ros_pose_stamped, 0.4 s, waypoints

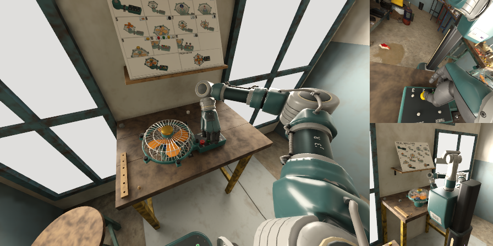R 376 -288 66, -7 -16 -99, -93 38 0, 14, tips 16 27 124, 15 68 126, 6 43 74, -10 41 66, -21 39 60. Base. Head -21 43. Camera 69 -32 491, 71 -26 -66, -36 -93 -2
pose: {position: {x: 0.3759, y: -0.2882, z: 0.0655}, orientation: {x: 0.557, y: -0.826, z: 0.047, w: 0.072}}
gripper: {position: 0.0140}
thumb: {thumb_x: 0.0163, thumb_y: 0.0266, thumb_z: 0.1242}
index: {index_x: 0.0153, index_y: 0.0679, index_z: 0.1256}
middle: {middle_x: 0.0059, middle_y: 0.0432, middle_z: 0.0736}
ring: {ring_x: -0.0098, ring_y: 0.0405, ring_z: 0.0657}
little: {little_x: -0.0215, little_y: 0.0392, little_z: 0.0595}
base: {forward: 0.0000, left: 0.0000, turn_left: 0.000}
head: {pan: -0.364, tilt: 0.759}

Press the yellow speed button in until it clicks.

pose: {position: {x: 0.3734, y: -0.2872, z: 0.0550}, orientation: {x: 0.557, y: -0.826, z: 0.045, w: 0.075}}
gripper: {position: 0.0148}
thumb: {thumb_x: 0.0147, thumb_y: 0.0262, thumb_z: 0.1245}
index: {index_x: 0.0154, index_y: 0.0676, index_z: 0.1255}
middle: {middle_x: 0.0057, middle_y: 0.0433, middle_z: 0.0733}
little: {little_x: -0.0208, little_y: 0.0393, little_z: 0.0590}
base: {forward: 0.0001, left: 0.0000, turn_left: 0.001}
